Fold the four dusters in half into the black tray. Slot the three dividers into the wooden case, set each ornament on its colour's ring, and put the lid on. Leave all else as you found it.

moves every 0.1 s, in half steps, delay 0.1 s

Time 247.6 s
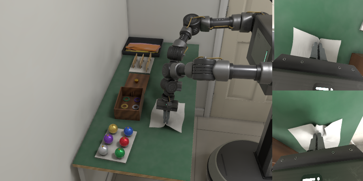C537 R543775576492595470597500476003e577685645 L532775532493595470403500524003e570678514

R500466500 L498466501
R500468500 L500468500
R498472501 L500472500
R500480500 L502480499
R500490500 L502490499
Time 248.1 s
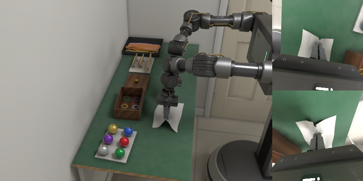C537 R542767576492595470597500476003e577680646 L532768532493595470403500524003e570672512

L500496500
hold
hold
hold
R500488500 L500488500
R502474499503502501500 L500476500e503472501
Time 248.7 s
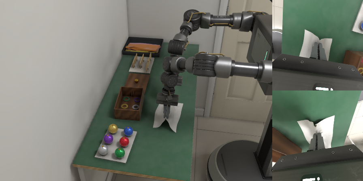C537 R542767576492595470597500476003e577679646 L532767532493595470403500524003e570672512

R502460499 L500462500499500503500e505454502
R504454500 L503454501e506454499
R501450502 L503450501e506460494
R500448500501500502500 L503448501501500502500e505460493
R499448498 L500448500
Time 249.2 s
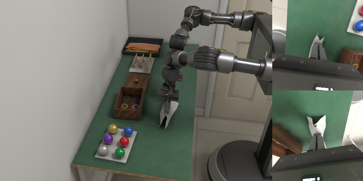C537 R543757576492595471597501475003e577673647 L532758533492595470403499524003e571663512

R502448499499500503500 L502448499501500502500e509456495
R502448499500500504500 L500450500501500502500e513450500
R502450499 L500450500500500504500e514450497
R498450496502502504500 L494450497500502504500
R495454491502506504500e505462493 L486452494501506506500
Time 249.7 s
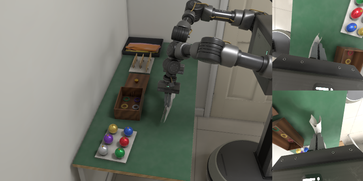C537 R543745575489595471597504475003e578664648 L532745533489595470403497524003e573651511

R492456486501510506500 L475456491503512505500
R491460482502514508500 L469458489503514505500
R487464480502516508500 L464464488501516506500
R484468479504518507500 L459468488502518508500
R480474476504520507500 L455476488502520508500
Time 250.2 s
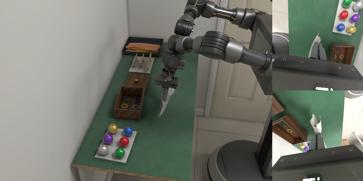C537 R541734572482595474594509467003e579657644 L526734531483595473406492533003e575644507

R480482475504520507500 L450482488504520507500
R480486475503520505500 L450486488504520507500
R478488476503520505500 L450486491504520507500
R476488477503520505500 L448488492503520505500
R476490477503520505500 L448490492503520505500e493516490
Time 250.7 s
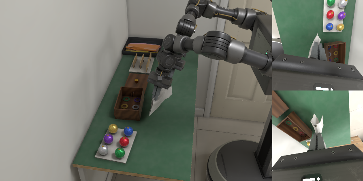C537 R536730566473594480586514452003e579653635 L514730528473594480413486548003e576643504

R474492478503520505500 L449492494503520505500e491524487
R472494474503520505500 L451494493503520505500e490528485
R473494471503520505500 L450496491503520505500
R474496473503520505500 L451496493503520505500
R480496479502516504500 L459496495502516504500e494520501
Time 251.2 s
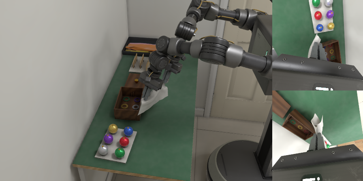C537 R529728560467594488576519438003e579653622 L501728526467593487423482562003e574648501

R485498485502512504500 L471496497502512504500e493518499
R493500495501506502500 L486500499501506502500e496512497
R497500499
hold
L501498502
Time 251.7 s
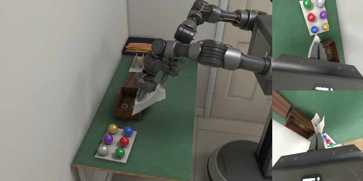C537 R526727557464593492570521432003e580653614 L495728525464593491429479568003e573651501

hold
hold
hold
hold
hold
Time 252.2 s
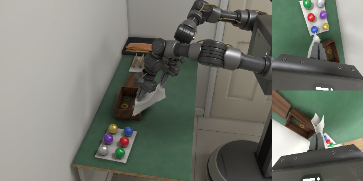C537 R526727557464593492570521432003e580653614 L495727525464593491429479568003e573651502

hold
hold
hold
hold
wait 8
B501500497
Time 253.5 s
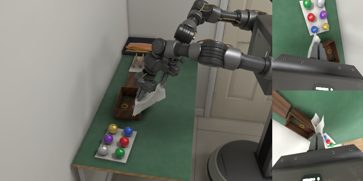C537 R526727557464593492570521432003e580653614 L495727525464593491429479568003e573651502

B505500491
B509500481
B514500471
L497502506 B518499461
R498502505 B522499453
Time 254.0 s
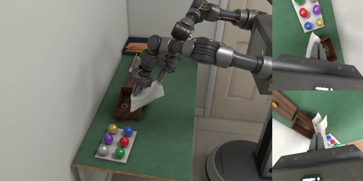C537 R521727567463593495566522428003e579653620 L488727538464593494434479572003e566651507

B526499446
B530498439
R499500503 L499500503500502500500 B532498432
B534498428
B536497425
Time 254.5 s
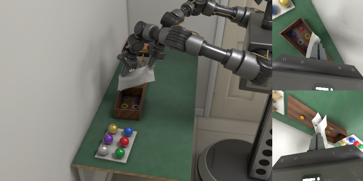C537 R511727607463593503548521415003e579653644 L472727585463593502452479585003e543651537

B538497421
B539497420
B539497420
R503498501500502500500 B538497420
L503498501 B537497422
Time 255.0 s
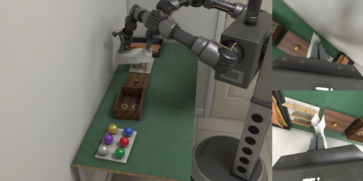C537 R512727661466593514520521404003e588653675 L468728652466593513480479596003e521651584

R503498501 B536497426
B534497429
B532498435
L499498498 B529498442
R500498496 B526498447
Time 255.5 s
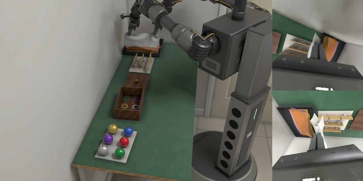C537 R526727707471593522493521402003e604653701 L482728710470593521507480598004e515651632

B521498454
L501498497 B517499464
L500498496 B513499474
R499498494 B509499482
R497498495 L497498495 B504499490
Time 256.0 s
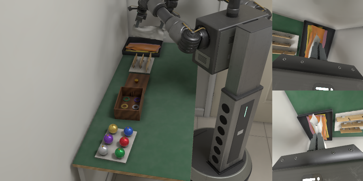C537 R539727730474593526479521405003e615653714 L495728739474593526521480596004e516651659

R498498496500498500500 L497498495 B507499496
B519499498
B533499500
R497508511 B541499504
B542500506
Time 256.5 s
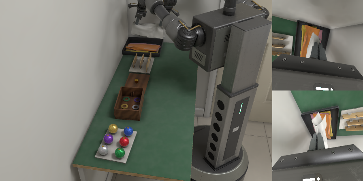C537 R537726739474593527478522405003e615653721 L494726750474593527523479595004e513651669

B533500506
B518500505
hold
hold
hold
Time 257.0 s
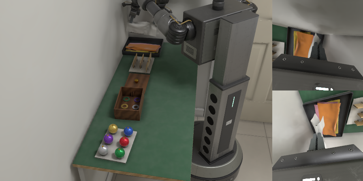C537 R527728751475593525480520404003e607652734 L484729761474593525521480596004e505650679

hold
hold
hold
hold
hold
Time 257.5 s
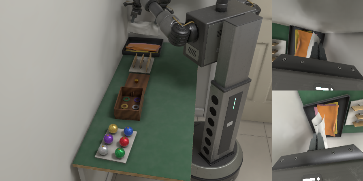C537 R529728750474593526479521405003e607653733 L486728760474593526522480595004e506651680

hold
hold
hold
hold
hold
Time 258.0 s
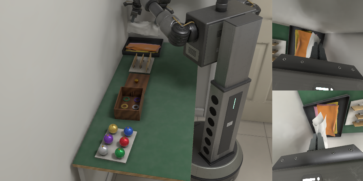C537 R529727749474593526479521405003e607653733 L486727759474593526522479595004e506651680

hold
hold
hold
hold
hold
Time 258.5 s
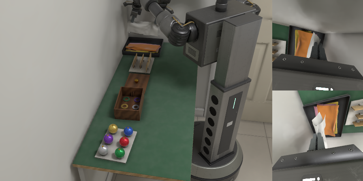C537 R529727749474593526479521405003e607653733 L486727759474593526522479595004e506651680

hold
hold
hold
hold
hold
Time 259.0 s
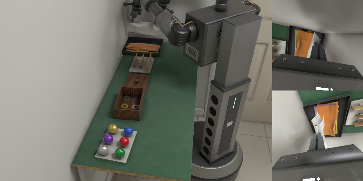C537 R529727749474593526479521405003e607653733 L486727759474593526522479595004e506651680

hold
hold
hold
hold
hold
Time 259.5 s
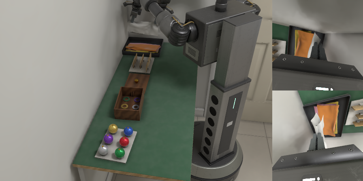C537 R529727749474593526479521405003e607653733 L486727759474593526522479595004e506651680

hold
R500500500 L500500500
hold
hold
hold
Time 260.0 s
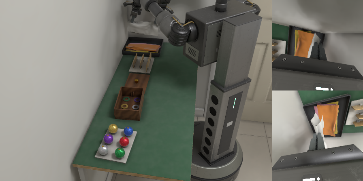C537 R529727749474593526479521405003e607653733 L486727759474593526522479595004e506651680

hold
hold
hold
hold
hold
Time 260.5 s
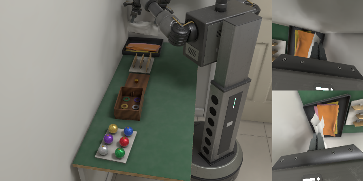C537 R529727749474593526479521405003e607653733 L486727759474593526522479595004e506651680

hold
hold
hold
hold
hold
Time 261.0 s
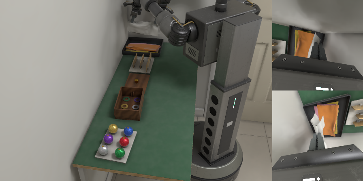C537 R529727749474593526479521405003e607653733 L486727759474593526522479595004e506651680

hold
R502504508 L502504508502500499500
R505510518504502500500 L504508516504500500500
R507516526507502501500 L507516526506500499500
R509520529509500500500 L508520532509500500500
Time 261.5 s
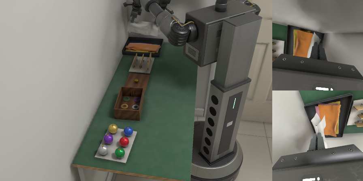C537 R530729751475593528478523405003e607654734 L487728761474593528521478595004e507652681

R510522531509500500500 L509524534509500500500
R509524534509500500500 L509524534511500499500
R509526529509500500500 L509526529509500500500
R507530526509500500500 L507528526510500501500
R504534520509500500500 L504532520510500501500
